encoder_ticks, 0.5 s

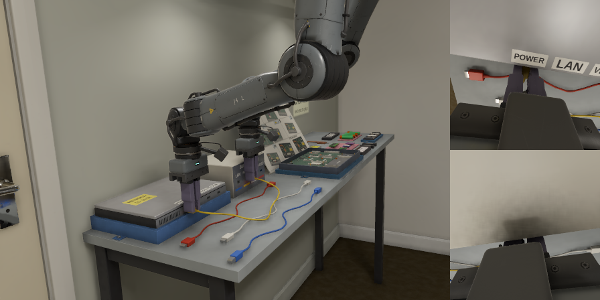R joints 24 18 -50 68 -60 -55 100, 401 -123 52, 0 0 -100, 1 -100 0, 11. L joints -1 3 -10 81 -14 -79 23, 398 187 56, 0 0 -100, 0 -100 0, 11. Torso joints 712. Base. Camera -187 931 374, 53 -82 -19, -84 -53 -6
2326,2254,1474,2822,1363,1423,3188,11,2036,2082,1940,2967,1890,1151,2313,11,712,0,0,2048

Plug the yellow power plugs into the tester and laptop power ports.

2321,2257,1474,2830,1368,1421,3188,0,2030,2084,1937,2972,1893,1156,2313,0,712,1,0,2048
